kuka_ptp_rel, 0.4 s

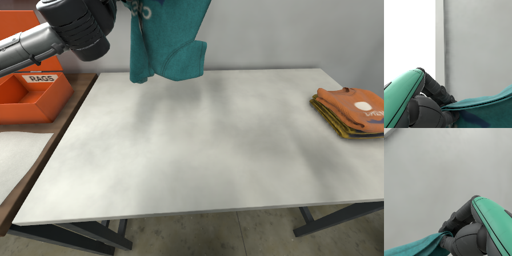R joints 103 36 -59 110 7 -80 62, 629 -117 490, 89 -10 -44, 44 -6 90, 0, tips 16 39 125, 21 53 126, 4 49 126, -13 47 121, -27 49 110. L joints 94 47 -72 118 -3 -67 111, 642 87 363, 86 -36 -38, -50 -41 -76, 0, tips 16 -35 125, 23 -50 126, 4 -50 126, -13 -47 122, -28 -49 109. Torso joints 180. Base. Head -4 36. Camera 176 -6 422, 67 -6 -74, -7 -100 1

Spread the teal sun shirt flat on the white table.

R: PTP_REL {A1 -1.85, A2 5.64, A3 4.56, A4 2.37, A5 9.30, A6 6.55, A7 -2.14}
L: PTP_REL {A1 6.65, A2 2.99, A3 -0.08, A4 -0.79, A5 10.28, A6 7.93, A7 -10.06}
